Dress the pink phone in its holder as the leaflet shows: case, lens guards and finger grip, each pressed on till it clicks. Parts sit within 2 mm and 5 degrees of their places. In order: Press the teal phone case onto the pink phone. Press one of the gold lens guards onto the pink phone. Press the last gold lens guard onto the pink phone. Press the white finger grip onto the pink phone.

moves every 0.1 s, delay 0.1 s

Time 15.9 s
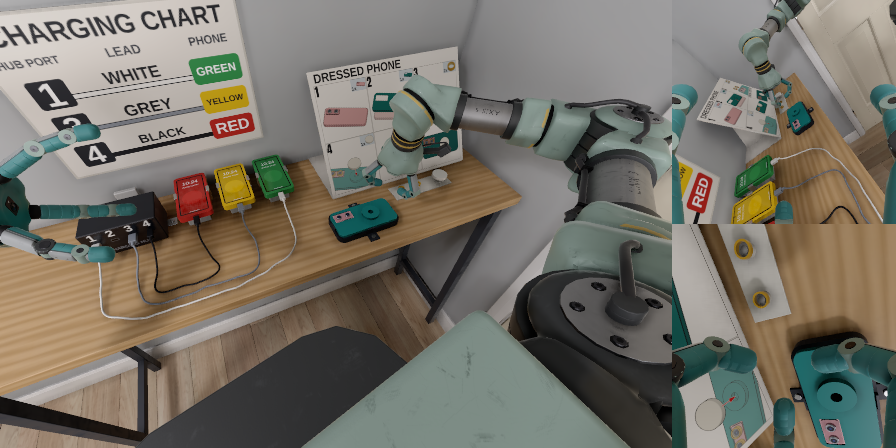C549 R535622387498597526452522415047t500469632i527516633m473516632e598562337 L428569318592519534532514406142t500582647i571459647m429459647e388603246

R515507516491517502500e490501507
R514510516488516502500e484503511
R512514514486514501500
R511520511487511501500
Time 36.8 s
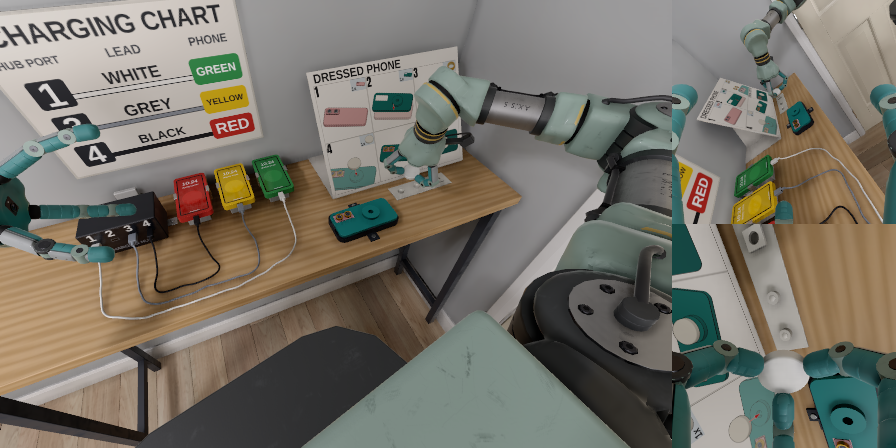C549 R540616386500594533456530415034t500474632i521512632m479512632e602559334 L427569318592519534532514406142t500582647i571459647m429459647e388603246

R456506469481500501500
R464509475480500500500
R473511480482499499500
R482511486487500499500t500508496i489493494m510494494
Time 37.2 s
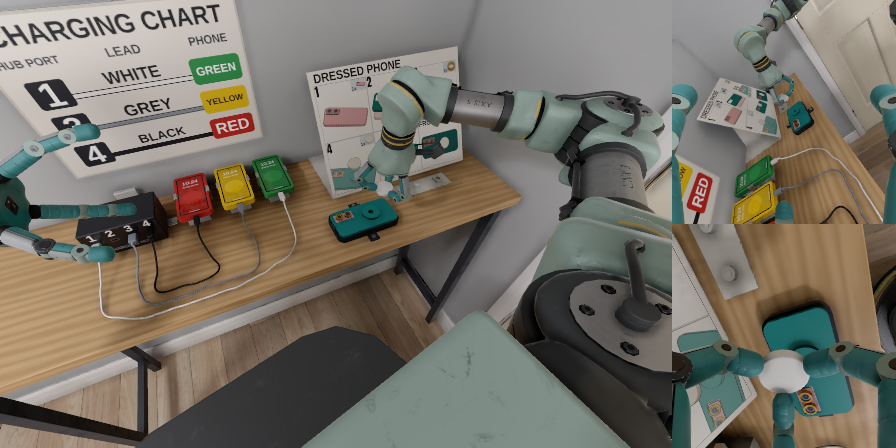C549 R525619375499599511456509411034t500474632i522512632m479512632e590561342 L428569318592519534532514406142t500582647i571459647m429459647e388603246

R489510491491500499500
R495506495
hold
hold
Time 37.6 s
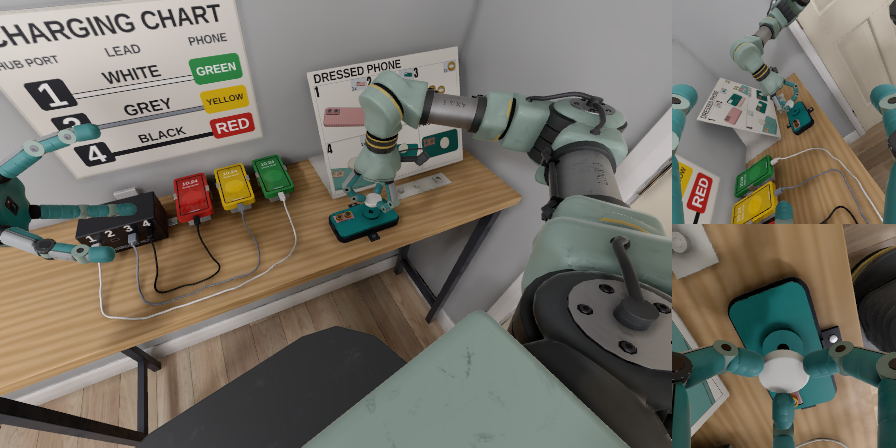C549 R522623372500600500456500410034t500474632i522512632m479512632e587563344 L428569318592519534532514406142t500582647i571459647m429459647e388603246

hold
R499504499
R498510500
R498512500
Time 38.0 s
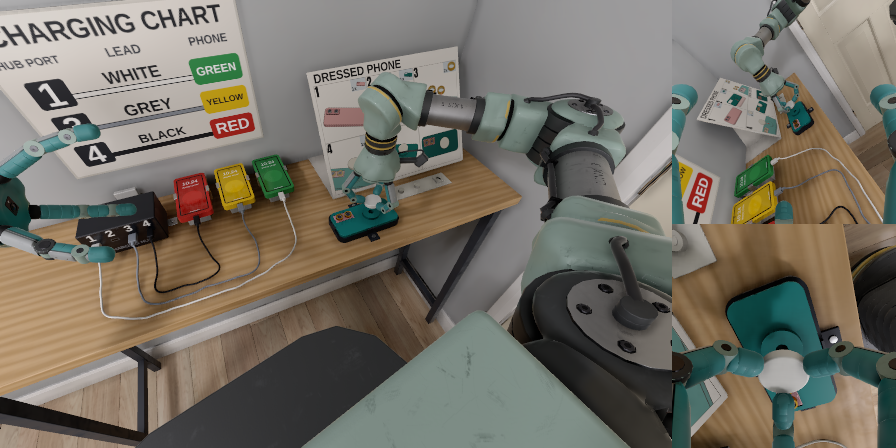C549 R521624372500600500456500410034t500474632i522512632m479512632e587563344 L428569318592519534532514406142t500582647i571459647m429459647e388603246

R498510500
R499507499
R500505499
hold
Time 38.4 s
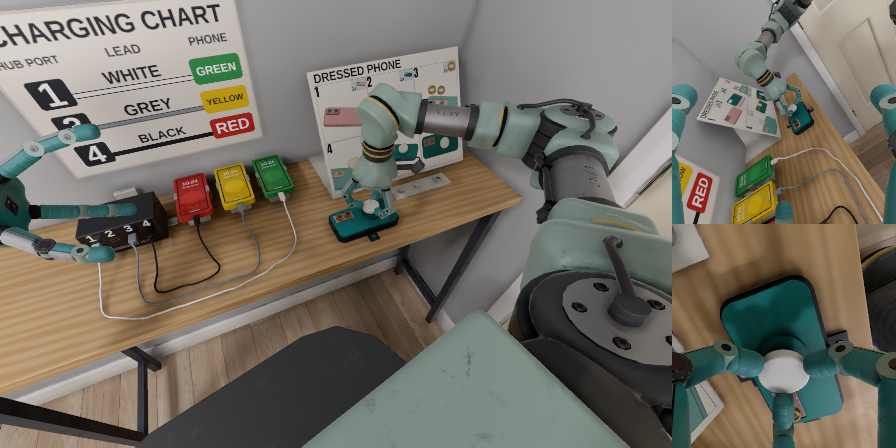C549 R521628372500600500456500410034t500474632i522512632m479512632e586565344 L428569318592519534532514406142t500582647i571459647m429459647e388603246

hold
hold
R500501498i490493495m510495494
R500504498t500511494i487491492m513493491
R500507498m514493491
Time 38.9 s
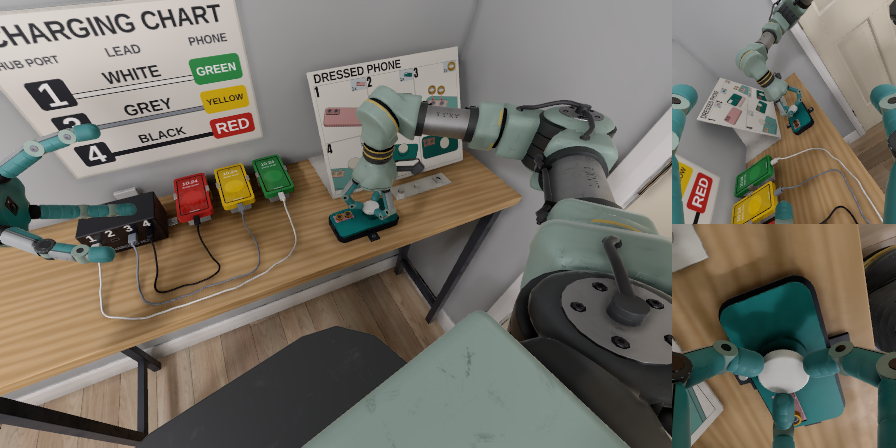C549 R521629372499600500456500410034t500474632i522512632m479512631e586566344 L428569318592519534532514406142t500582647i571459647m429459647e388603246

R500509498t500513493i484490490m515491490
R499510498t500514492i482489488m517490489
R500511499t500516491i480488487m519489488
R500511499t500516492i479489486m519489488
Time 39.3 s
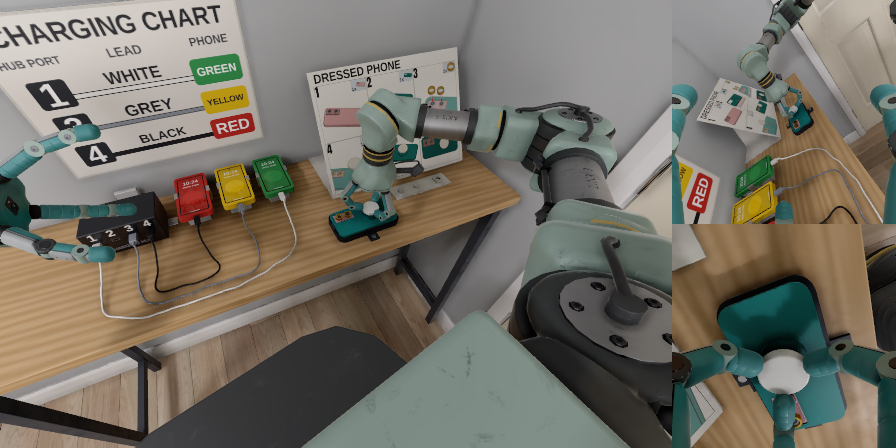C549 R521630373499600501456501410034t500474632i522512632m479512630e586567345 L428569318592519534532514406142t500582647i571459647m429459647e388603247

hold
R500505499
R500499498
R500497498
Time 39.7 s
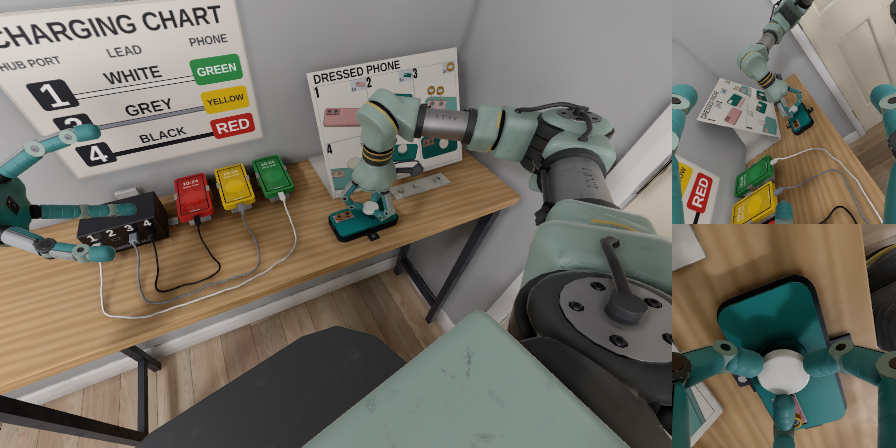C549 R521630373499600501456500410034t500474632i522512632m479512631e586566345 L427569318592519534532514406142t500582647i571459647m429459647e388603247

R500495498
hold
Rt500514492i481489487m517490489
Rt500511494i485492491m514492492
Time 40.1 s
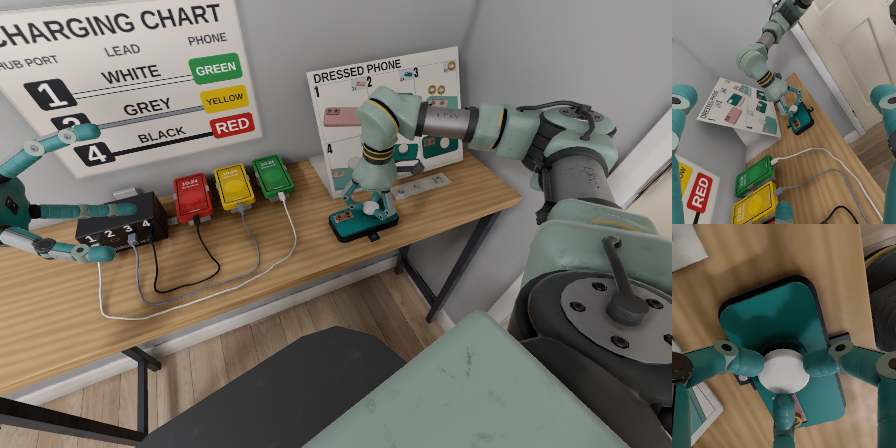C549 R521629372499600500456500410034t500474633i522512632m479512631e586566344 L428569318592519534532514406142t500582647i571459647m429459647e388603246

R500498499500500499500
R500498499
hold
hold
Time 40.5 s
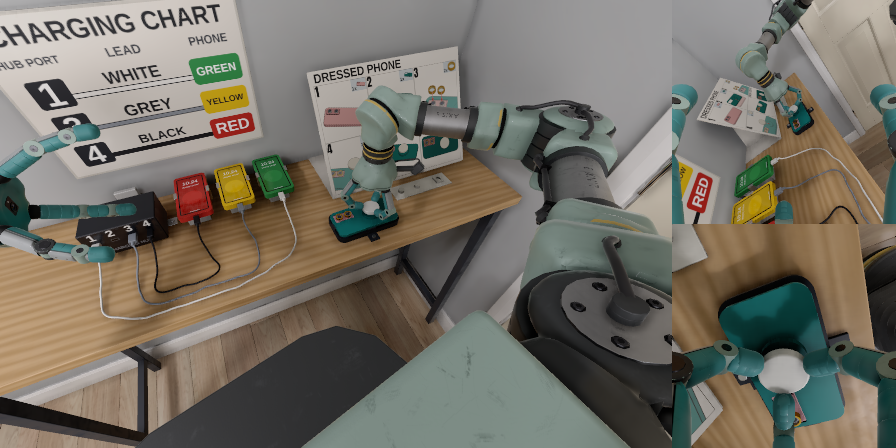C549 R521629372500600500456500410034t500474633i522512632m479512631e586566344 L428569318592519534532514406142t500582647i571459647m429459647e388603246

R500500498t500508495i488493493m511494494
Rt500503498i496498498m504498498
R500496499t500499500i501500500m499500500
R500488498501500500500t500498500i502501500m498501500
R502476497504500501500t500496500i503502500m497502500
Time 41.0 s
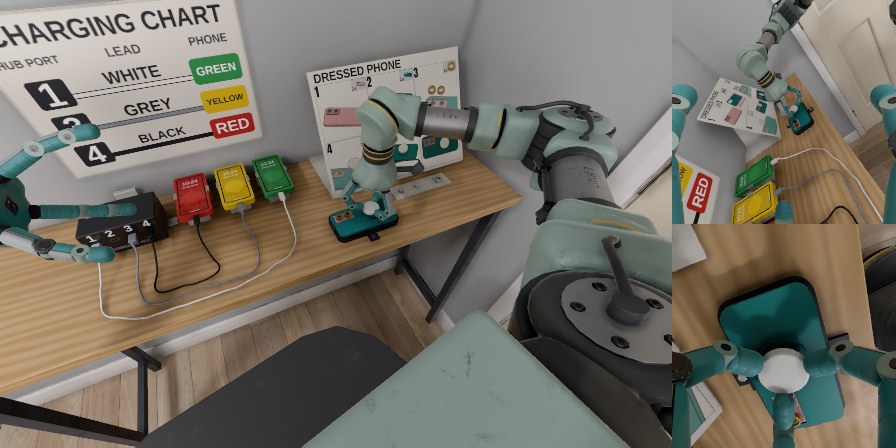C549 R521629372500600500456500410035t500474632i523512633m479512631e586566344 L428569318592519534532514406142t500582647i571459647m429459647e388603246

R505466495508500501500t500493501i506504502m493504503
R510461493512500502500t500491507i513508512m486508513
R514461491516500502500t500481514i514509512m484510514
R519461490518500502500i513508511m486508511
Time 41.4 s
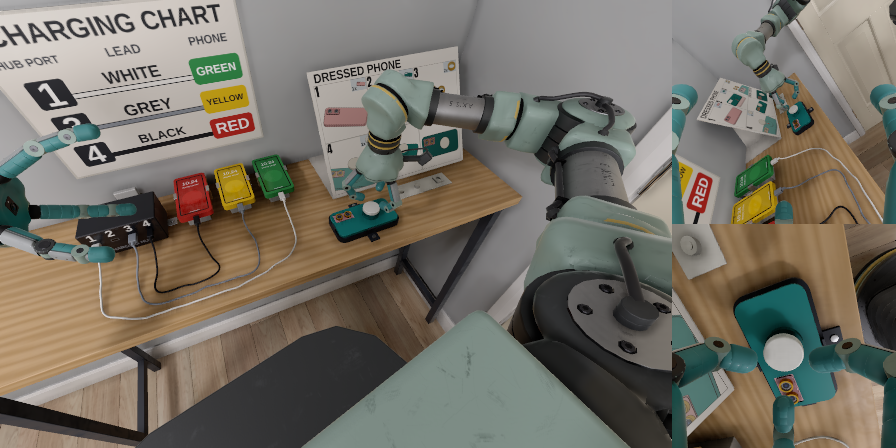C549 R523619371498600509456507411049t500467634i528516636m472516636e590562342 L428569318592519534532514406142t500582647i571459647m429459647e388603246

R521459489518500501500t500490507
R521461489513500500500
R518465490507500500500
R513474493
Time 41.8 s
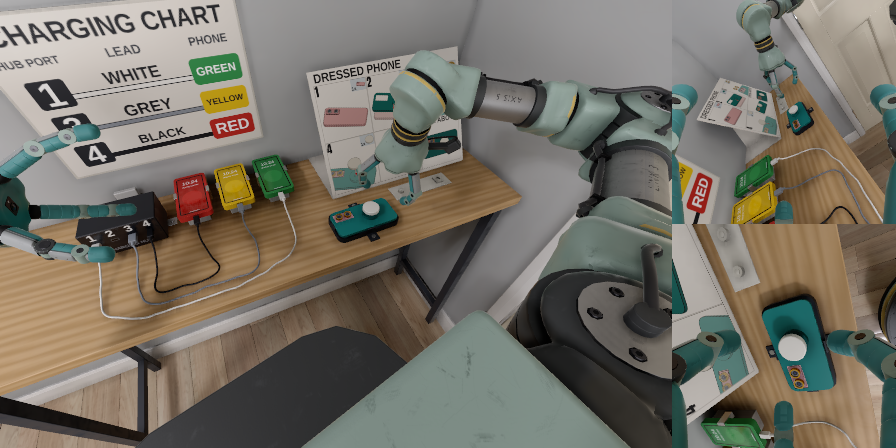C549 R531603368497595531456526414080t500453647i542524647m458524646e602555335 L428569318592519534532514406142t500582647i571459647m429459647e388603246

R508482496
R504491497500500499500
hold
hold
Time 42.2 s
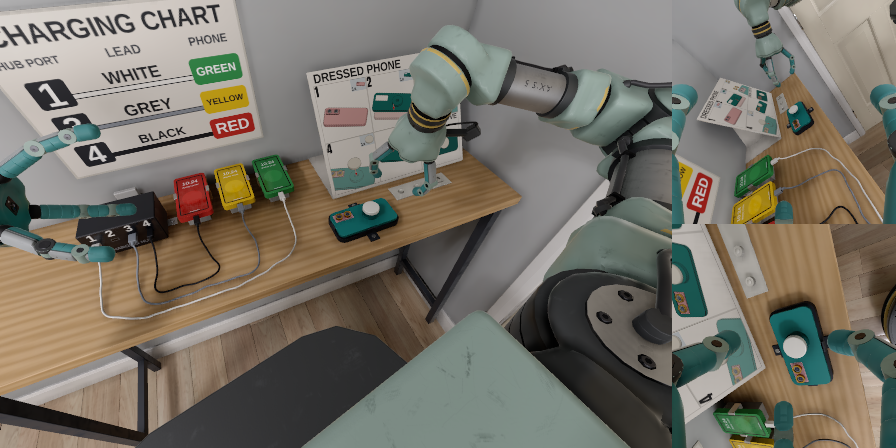C549 R534597367497595532456527415080t500452647i542524647m458524646e603554333 L428569318592519534532514406142t500582647i571459647m429459647e388603246

hold
hold
hold
hold
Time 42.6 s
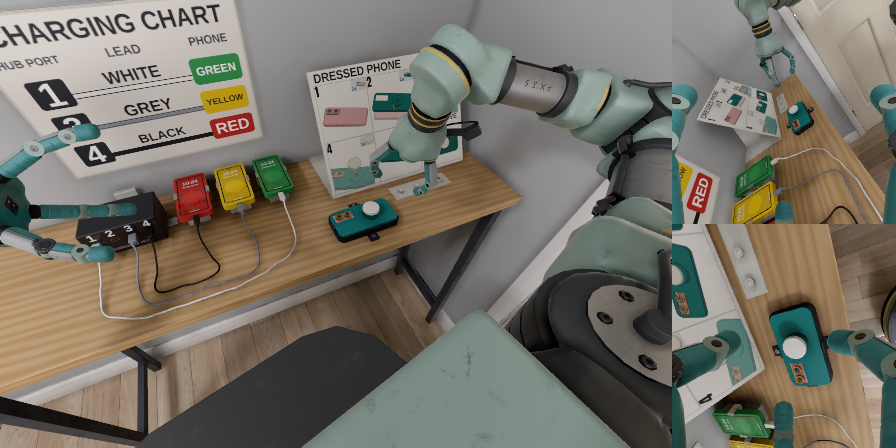C549 R534597367497595532456528415080t500452647i542524647m458524646e603554333 L428569318592519534532514406142t500582647i571459647m429459647e388603246

hold
hold
hold
hold
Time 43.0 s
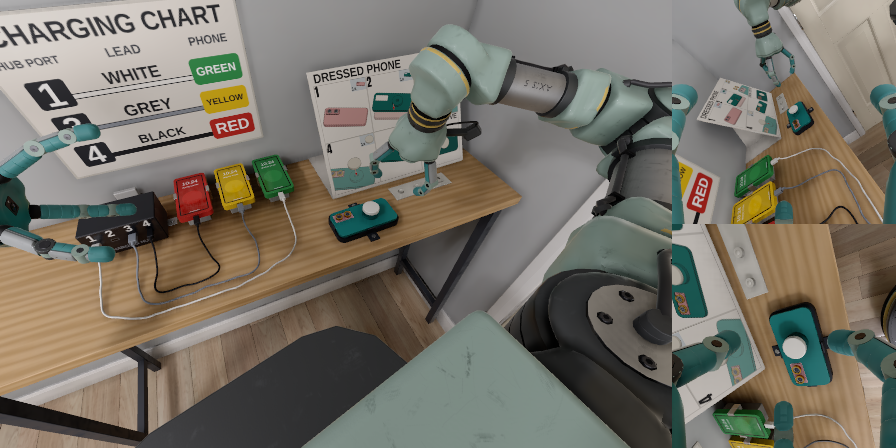C549 R534597367497595532456527415080t500452647i542524647m458524646e603554333 L428569318592519534532514406142t500582647i571459647m429459647e388603246

done
